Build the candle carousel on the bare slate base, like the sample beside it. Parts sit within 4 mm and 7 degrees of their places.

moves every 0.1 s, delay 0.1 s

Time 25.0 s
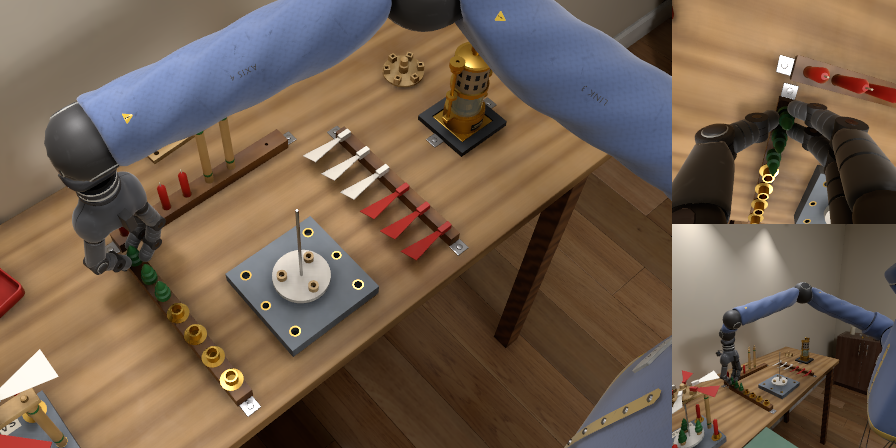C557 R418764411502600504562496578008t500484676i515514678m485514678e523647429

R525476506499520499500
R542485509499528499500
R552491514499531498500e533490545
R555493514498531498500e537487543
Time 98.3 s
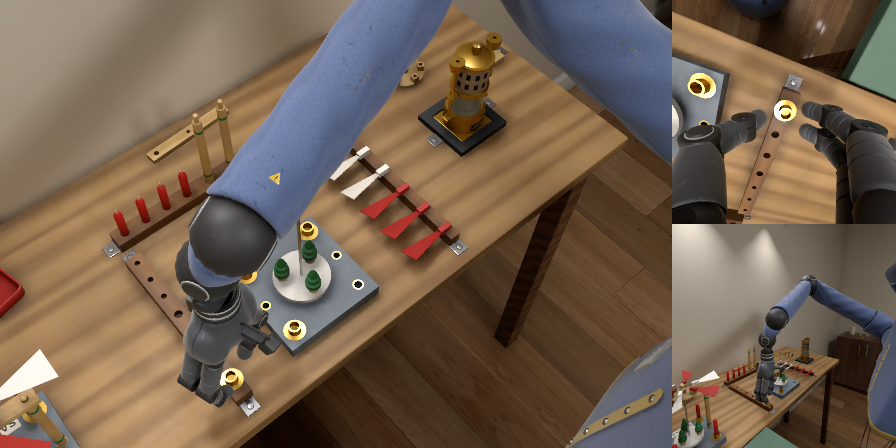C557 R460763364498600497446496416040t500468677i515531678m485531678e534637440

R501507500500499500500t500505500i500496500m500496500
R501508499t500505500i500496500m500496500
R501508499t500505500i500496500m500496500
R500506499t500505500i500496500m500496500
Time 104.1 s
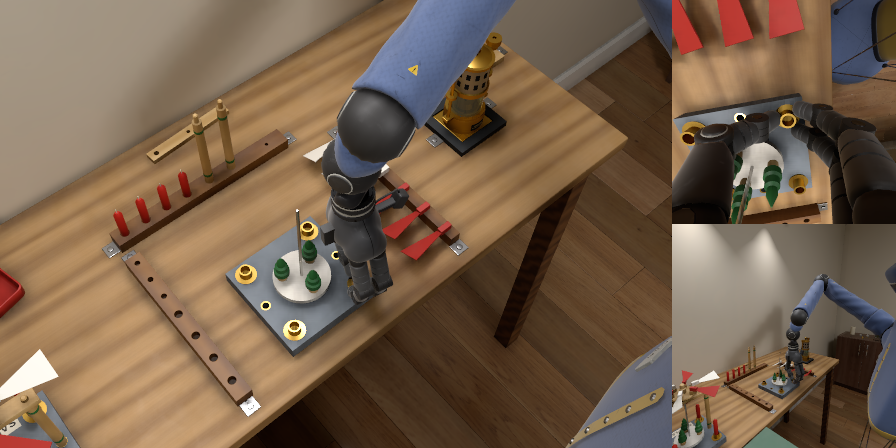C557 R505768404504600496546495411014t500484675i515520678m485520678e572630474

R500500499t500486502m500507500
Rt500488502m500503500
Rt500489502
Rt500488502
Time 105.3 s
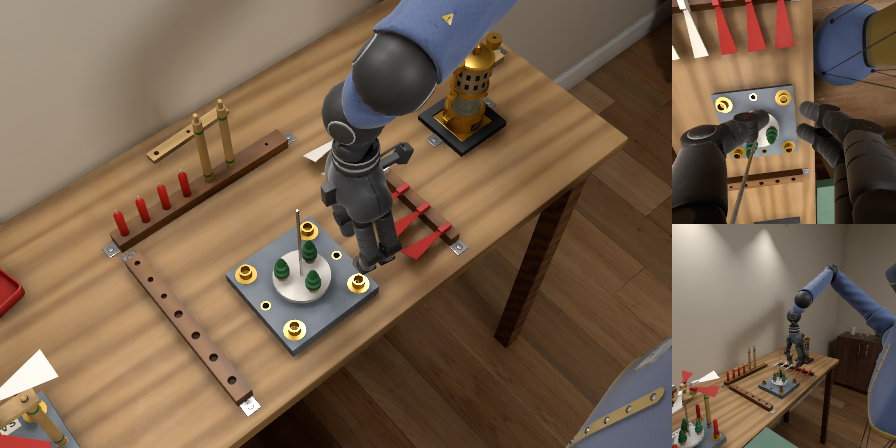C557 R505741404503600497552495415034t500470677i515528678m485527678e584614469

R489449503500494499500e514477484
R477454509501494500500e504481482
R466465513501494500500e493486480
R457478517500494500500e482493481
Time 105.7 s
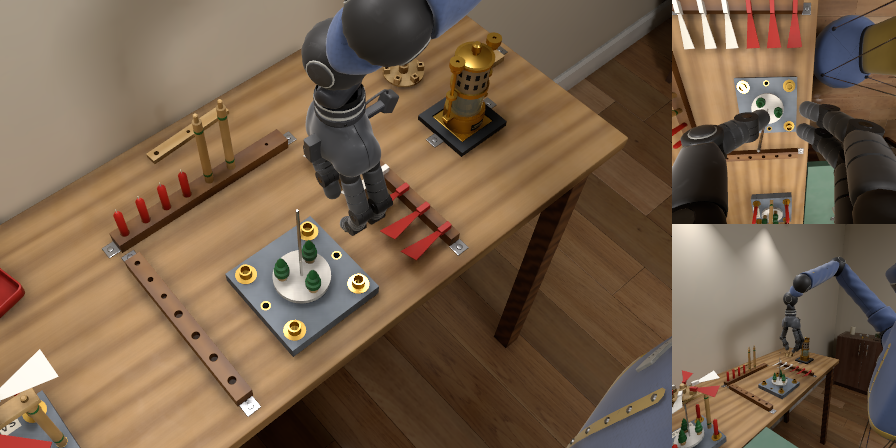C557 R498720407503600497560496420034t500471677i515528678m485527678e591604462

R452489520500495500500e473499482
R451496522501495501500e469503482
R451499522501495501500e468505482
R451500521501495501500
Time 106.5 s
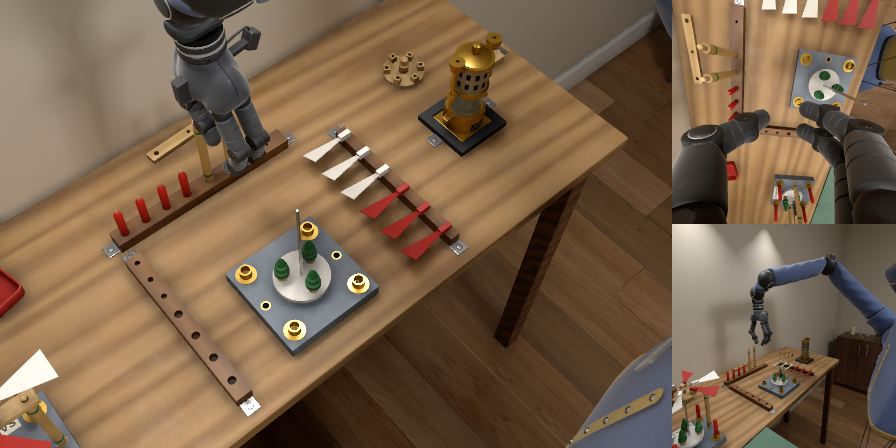C557 R456716425504600498572496430034t500471677i515528678m485527678e566605444

R451503522501496501500
R451507521502495502500
R456518519502494502500e459532485
R464532516501493502500e462539496
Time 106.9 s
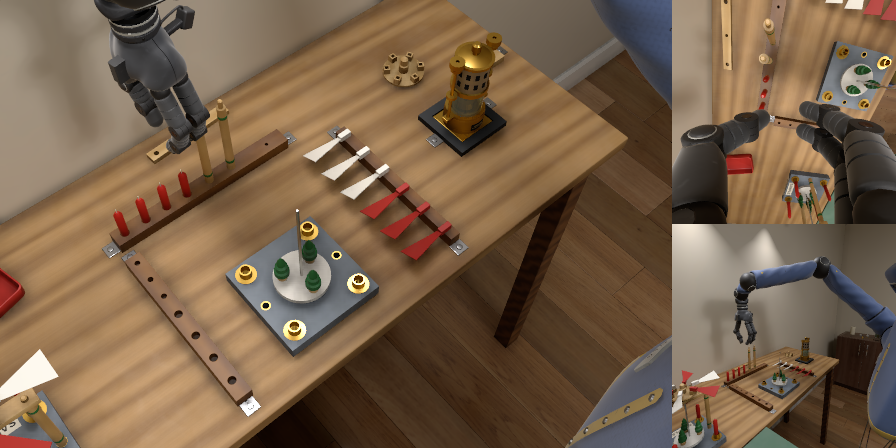C557 R435718435503600498576496436034t500471677i515528678m485527678e550612433

R475545511501493502500e470543510
R487551506501494502500e479542520
R496554501501495501500e486537522
R500553500501496501500
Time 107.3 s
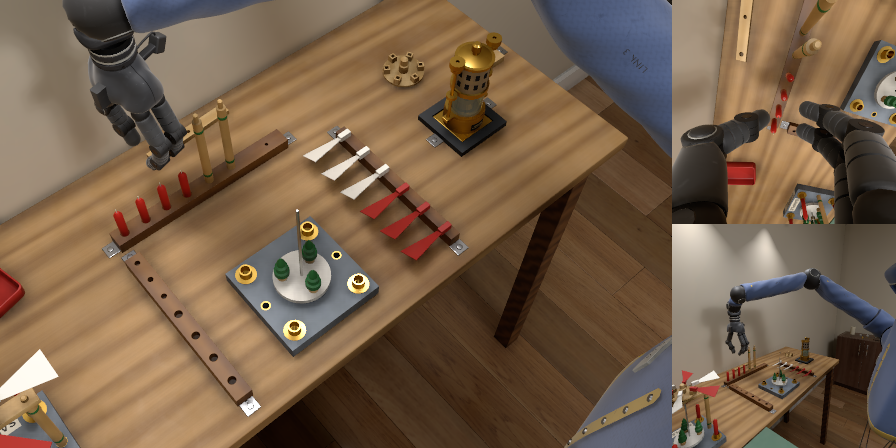C557 R426737439503600499582497443034t500471677i515528678m485527678e538627435

R501546498501497501500
R501539498
R500525498
R500511499
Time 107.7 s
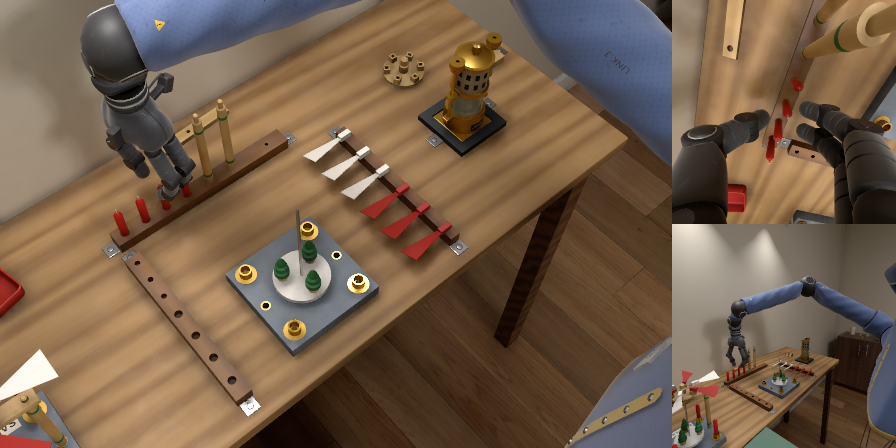C557 R426756439502600499584498446034t500471677i515528678m485527678e535638442

hold
hold
R501506498500499500500t500504500i500496500m500496500
R501515498t500505500i500495500m500495500
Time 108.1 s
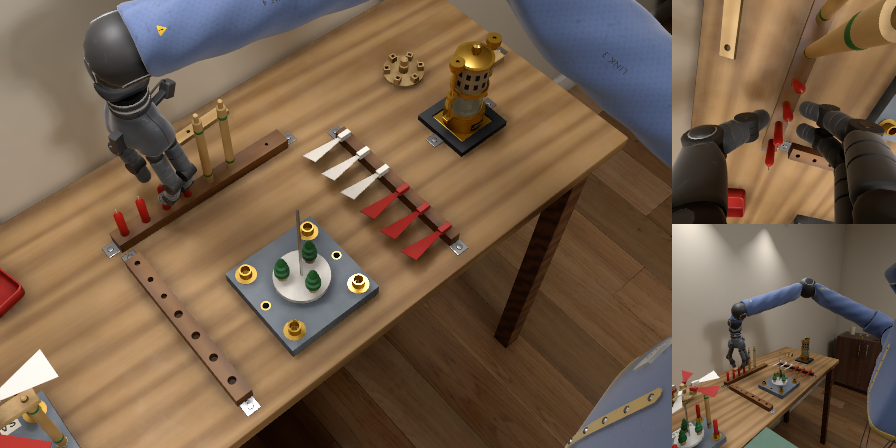C557 R426758439502600500584498446034t500471677i515528678m485527678e534640443

R501519499t500505500i500495500
R501517499t500505500i500495500m500495500
R501513499500500501500t500505500i500495500m500495500
R500509498t500505500i500495500m500495500
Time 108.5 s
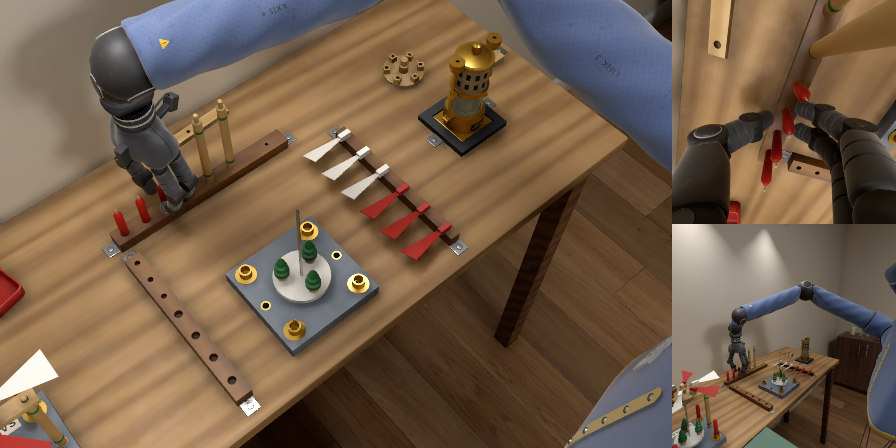C557 R426766439502600499585498447022t500477677i515522678m485521678e533644444

R501504498t500505500i500495500m500495500
Rt500505500i500495500m500495500
R500498499t500505500i500495500m500495500
Rt500505500i500495500m500495500
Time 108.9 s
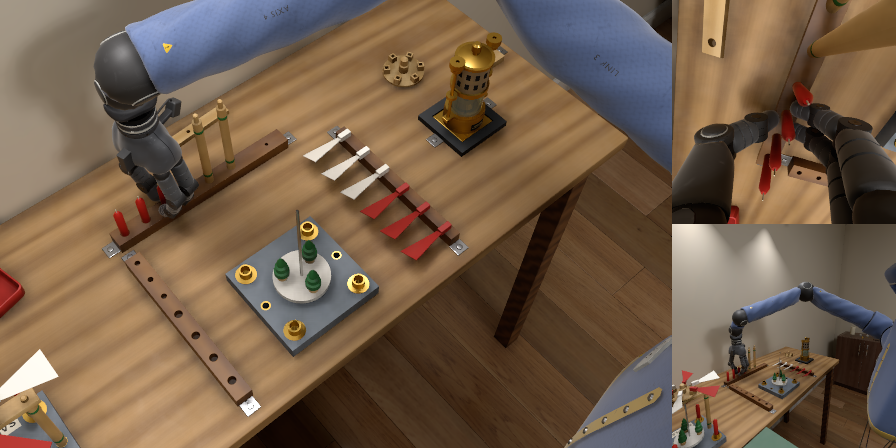C557 R426768439501600499585498447010t500483677i515516678m485516678e533645446

Rt500505500i500495500m500495500
Rt500505500i500495500m500495500
Rt500501500i500494500m500495500
Rt500502499i500498499m500498499
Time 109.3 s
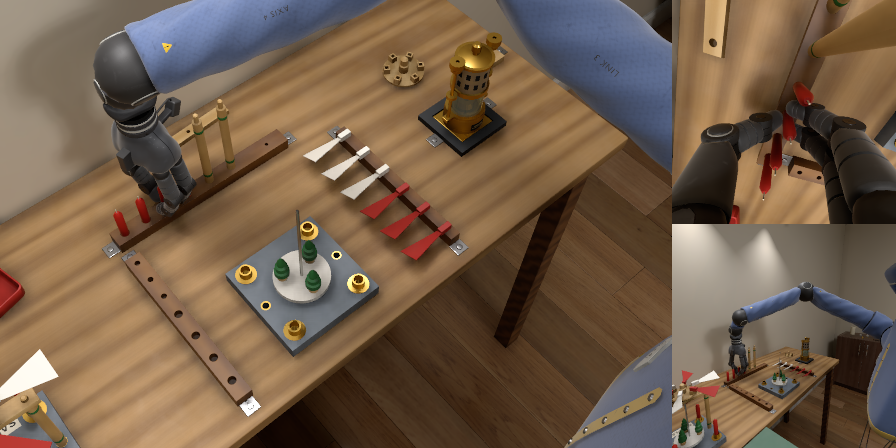C557 R426767439501600499585499447001t500488677i515511679m485512679e533645446

Rt500505498i500497498m500497498
R500493499t500507497i500497498m500496498
R500486499m500496498
R501479498t500506497i500496498m500495498
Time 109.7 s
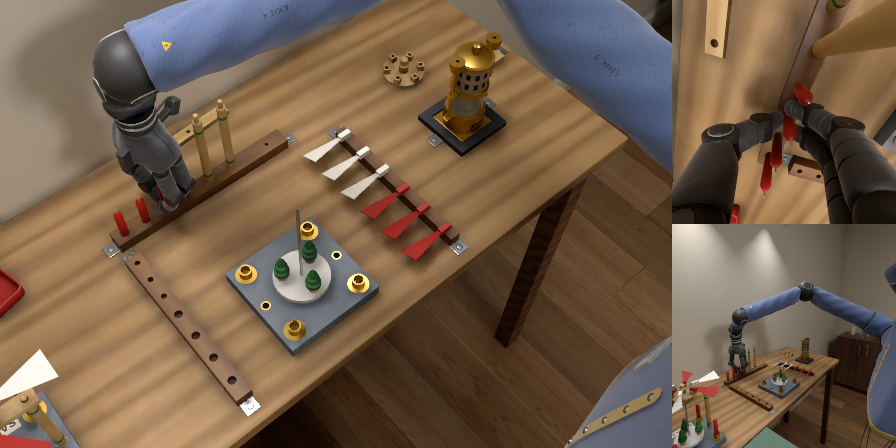C557 R426766439501600499585499447000t500489677i515510678m485511678e533645445

R503477496500499500500
R511474488500497499500
R521473480500495499500e512477497
R531476472499494499500e518474502
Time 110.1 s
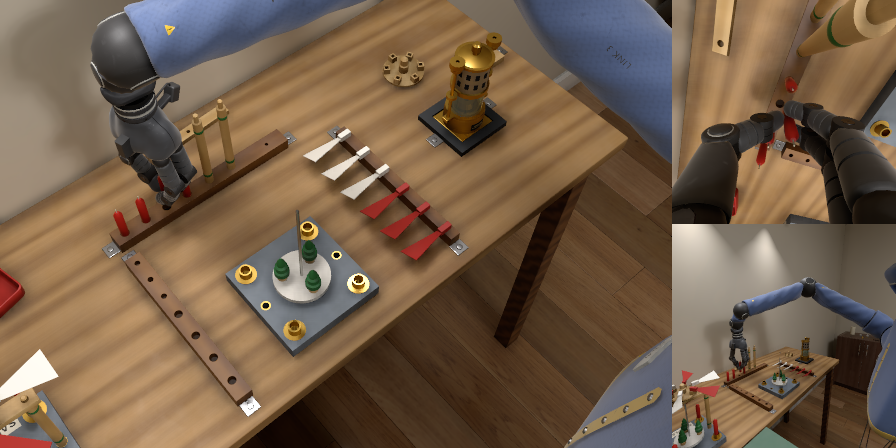C557 R429756436502600499586498449000t500489676i515509677m485511678e536639445

R538482468499494498500
R543486470499494498500
R546490474499493498500
R549492481499493498500
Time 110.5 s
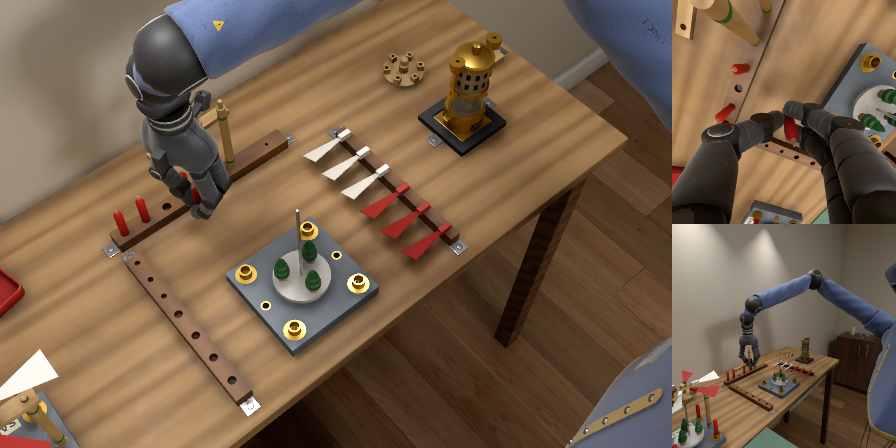C557 R446749424503600499590497458000t500489676i515509677m485511678e547627448

R551495488499493498500
R552499499499493498500e532489522
R552503507499494498500e533492523
R550507512499494497500e531497524
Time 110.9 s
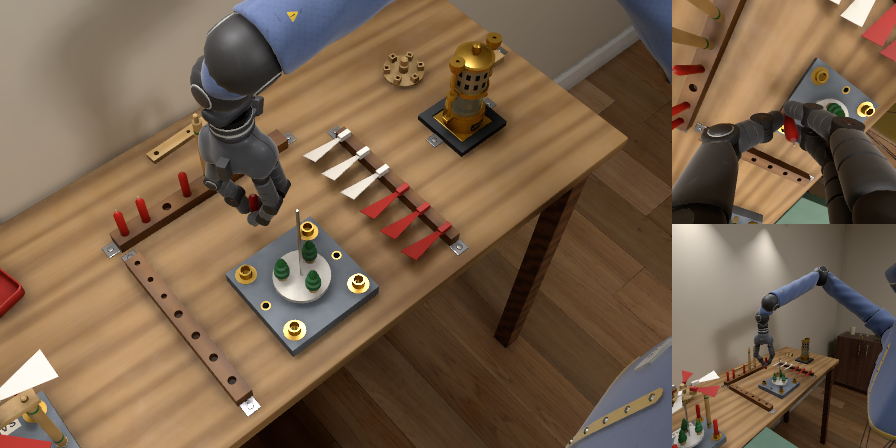C557 R468748422504600499594496467000t500489676i515509677m485511678e561620457

R544513513499494497500e526502523
R528520509499495498500e512508517
R512524503500497499500
R503516499
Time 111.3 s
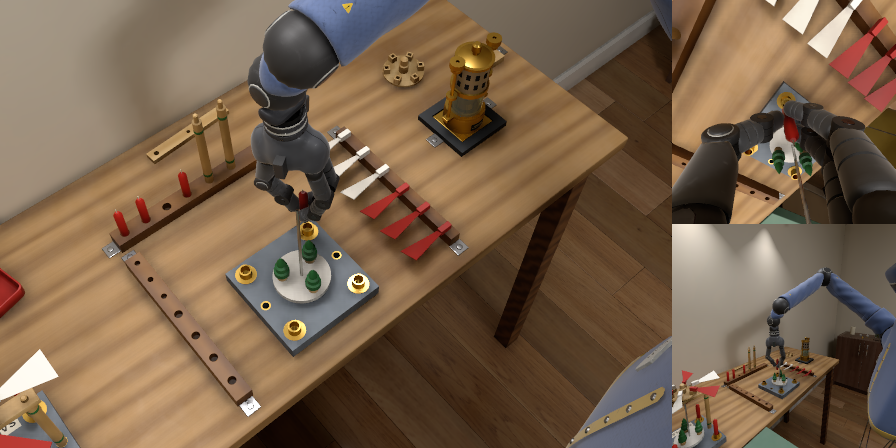C557 R483755427506600498597494475000t500489676i515509677m485511678e572620466

R501505498
hold
hold
R501501500498500501500
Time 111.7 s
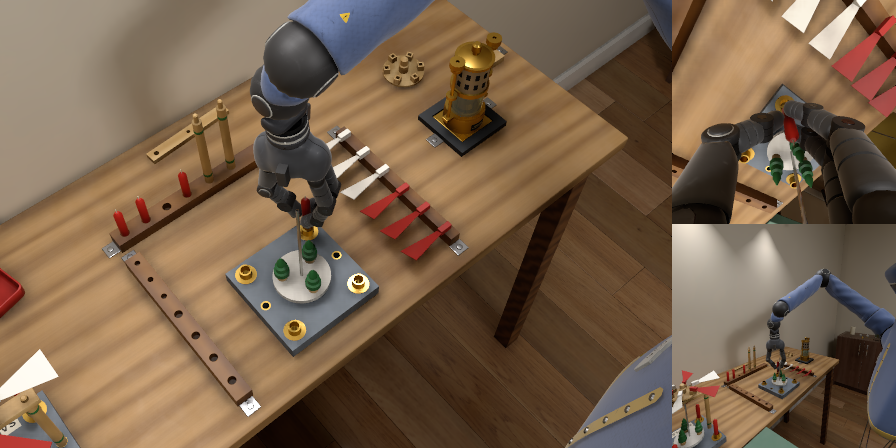C557 R484757427507600499597493475000t500489676i515509677m485511678e571622467

R501503500497500501500
R501503500
R500502499
R500503498
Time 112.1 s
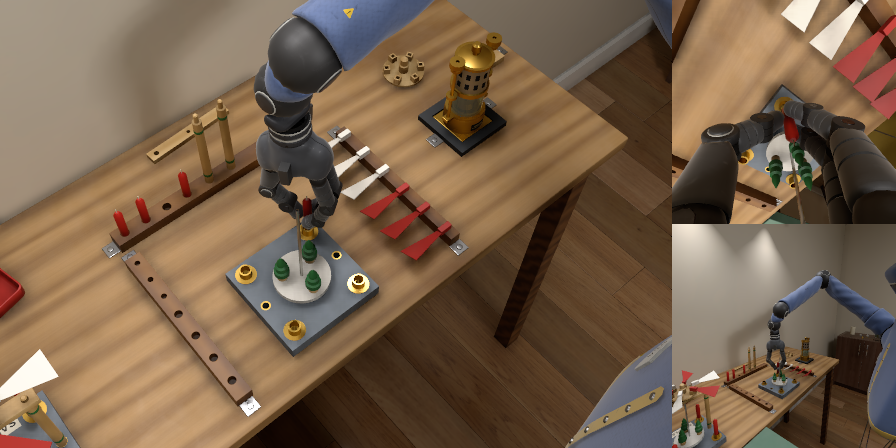C557 R484759427506600496597493475000t500489676i515509677m485511678e572624469

R500504499
R500505499
R500506499
R501506499
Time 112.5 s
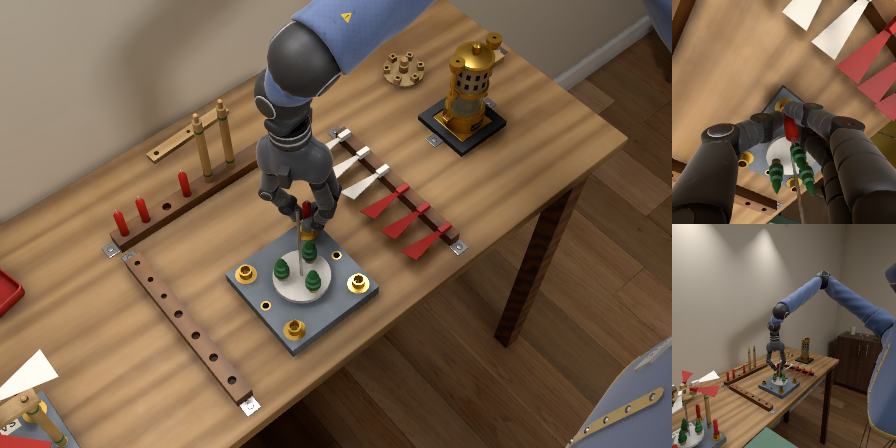C557 R484761427506600496597493475000t500489676i515509677m485511678e571625470

R501505499
R500502499
hold
hold
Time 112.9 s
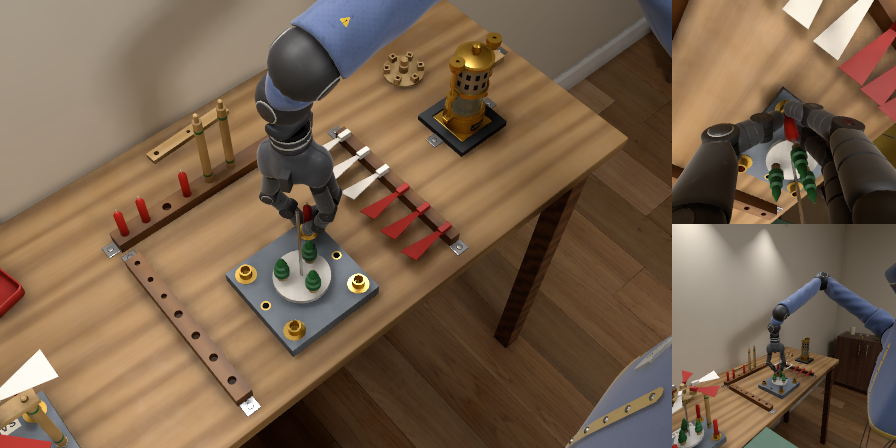C557 R484763427506600496597493475000t500489676i515509677m485511678e571627470

Rt500505498i500497499
Rt500500499i500502500m500500499
Rt500489501i500512501m500510500
Rt500483501i500516501m500516500
Rt500484501i500518501m500516500
Ri500515500m500513500
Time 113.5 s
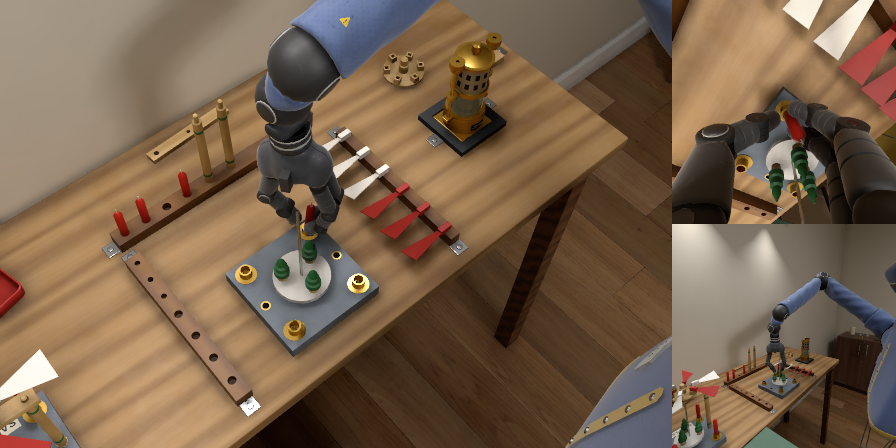C557 R484763428506600496597493475014t500481677i515517678m485518678e570627470

Ri500507500m500505500
Ri500501500m500501500
hold
Rm500499500
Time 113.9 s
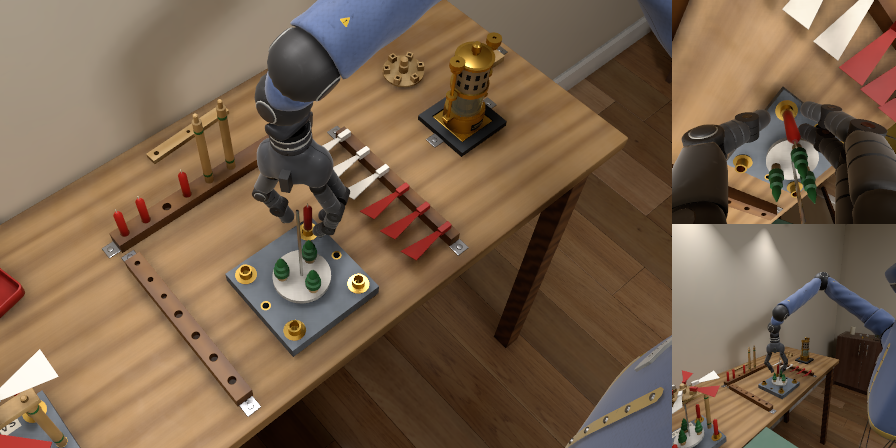C557 R484763428506600496597493475035t500471677i515529678m485529678e571627470

R500497498i500499500m500499500
R500486498
R500473498e510486496
R500461498e514480493
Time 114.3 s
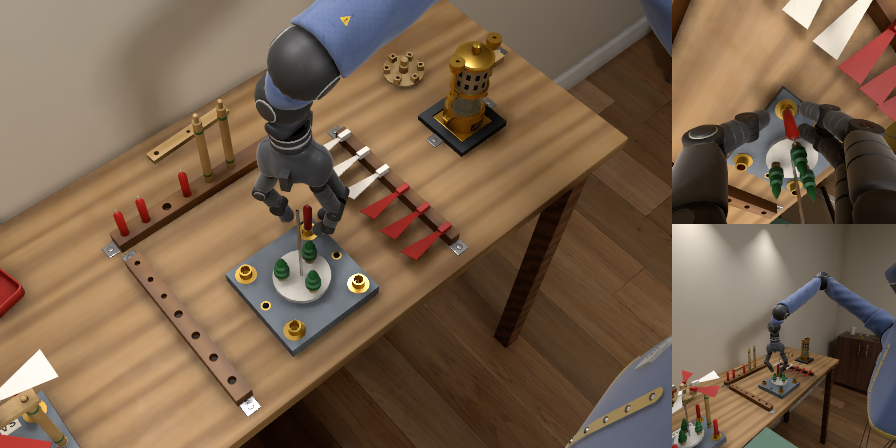C557 R484761427506600496597493475034t500471677i515528678m485528678e571626470

R498454498500501500500e513479491
R487455500500507500500e505483488
R474460501501513500500e494489485
R462469502501515500500e481496482
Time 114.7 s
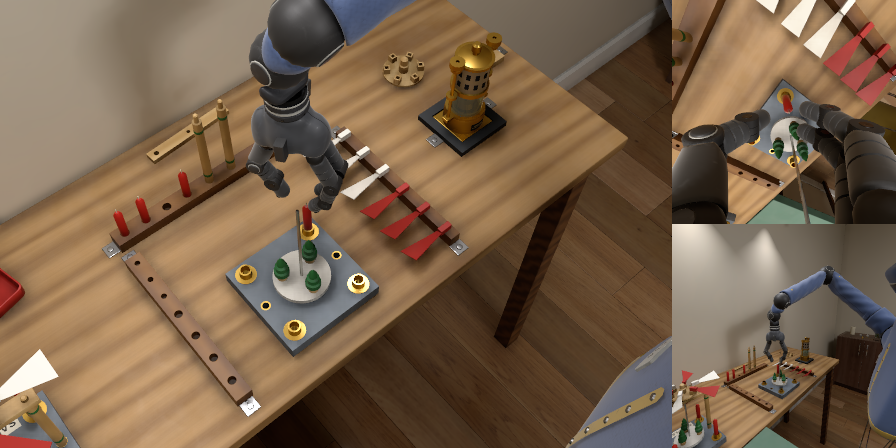C557 R482744428505600496596494471034t500471677i515528678m485528678e577617466

R454475503501516500500e473500480
R450481504501516501500
R449485504502516501500
R449492503502517501500
